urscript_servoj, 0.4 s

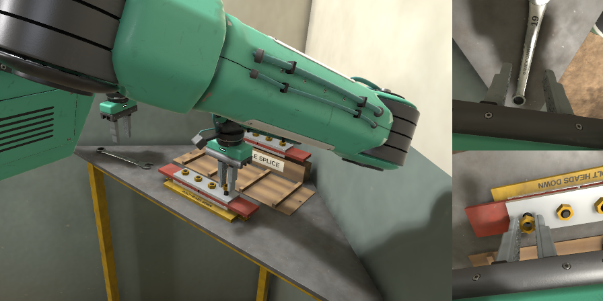R joints 65 27 -94 98 -114 79 -105, 521 -72 927, -1 0 -100, 2 100 0, 18. L joints 68 61 -98 106 -109 68 -29, 507 343 933, 0 0 -100, -98 -20 0, 40. Torso joints 813. Base. Camera -83 -532 1403, 71 55 -45, 63 -78 4
servoj([1.1350, 0.4744, -1.6330, 1.7070, -1.9927, 1.3741, -1.8396]) # right
rq_move(213) # right
servoj([1.1872, 1.0561, -1.7037, 1.8417, -1.9000, 1.1798, -0.4999]) # left
rq_move(161) # left
set_torso([0.813])
set_base([0.000, 0.000, 0.0000])

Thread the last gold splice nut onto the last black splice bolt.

servoj([1.1235, 0.4695, -1.6393, 1.6916, -2.0035, 1.3605, -1.8447]) # right
rq_move(222) # right
